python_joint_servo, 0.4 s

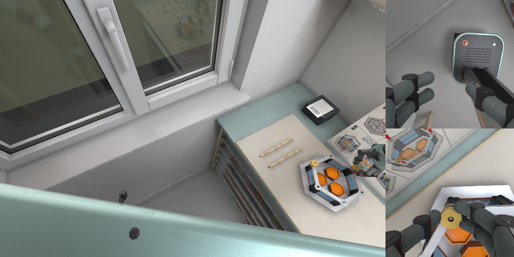R joints 31 40 37 34 -77 146, 470 -621 103, 0 -1 -100, -100 -4 0, 17, tips 0 -19 145, 12 13 146, -12 18 147. L joints -55 1 136 1 -81 91, 132 239 107, 0 0 -100, 0 -100 0, 38, tips 0 28 146, 12 -27 147, -12 -27 147. Torso joints 930. Base. Camera 120 7 826, 51 8 -86, 15 -99 0
right.servo_j([0.536, 0.697, 0.642, 0.593, -1.343, 2.550])
right.gripper.move(0.017)
right.move_thumb(0.000, -0.019, 0.145)
right.move_index(0.012, 0.013, 0.146)
right.move_middle(-0.012, 0.018, 0.147)
left.servo_j([-0.965, 0.024, 2.371, 0.013, -1.405, 1.589])
left.gripper.move(0.038)
left.move_thumb(0.000, 0.028, 0.146)
left.move_index(0.012, -0.027, 0.147)
left.move_middle(-0.012, -0.027, 0.147)
torso.move(0.930)
base.move(0.000, 0.000, 0.000)

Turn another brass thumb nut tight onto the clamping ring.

right.servo_j([0.523, 0.699, 0.660, 0.598, -1.350, 2.962])
right.gripper.move(0.003)
right.move_thumb(0.000, -0.008, 0.142)
right.move_index(0.012, 0.007, 0.144)
right.move_middle(-0.012, 0.009, 0.144)
left.servo_j([-0.964, 0.029, 2.370, 0.016, -1.406, 1.593])
base.move(0.000, 0.000, 0.001)
